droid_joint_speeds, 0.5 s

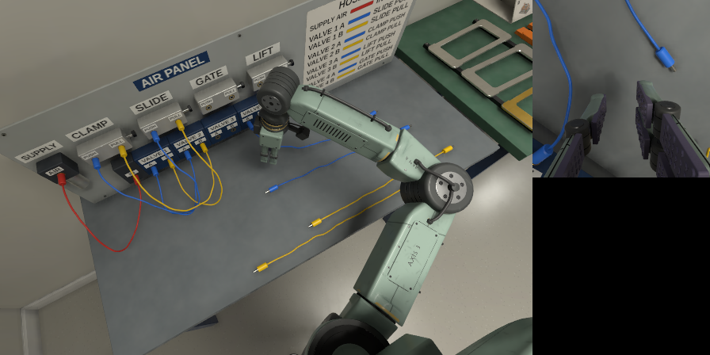R joints 69 100 -71 102 105 -99 -11, 702 -115 115, 9 10 -99, -75 67 -1, 28. Torso joints 600. Base. Camera 338 38 753, 42 -15 -89, -48 -88 -8

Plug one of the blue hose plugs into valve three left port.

[0.21, -0.13, 0.00, 0.25, 0.12, 0.00, -1.08, 0.77, -0.002, 0.000, 0.000, 0.000]
